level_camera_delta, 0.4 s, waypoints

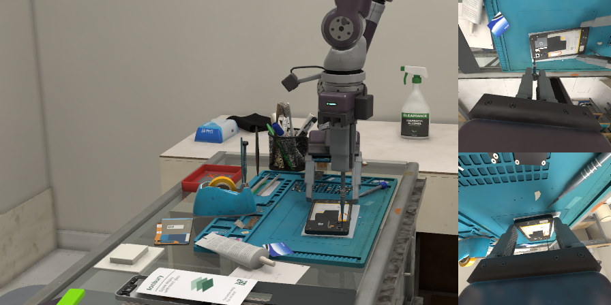R 178 459 1357, -12 80 -59, 98 0 -19, 74. L 176 353 1211, 0 100 0, 50 0 86, 14. Base. Camera 486, -1 26 96, 100 3 0

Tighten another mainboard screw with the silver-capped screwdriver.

R500500500500500500494 L500503500500500500486 B500500500
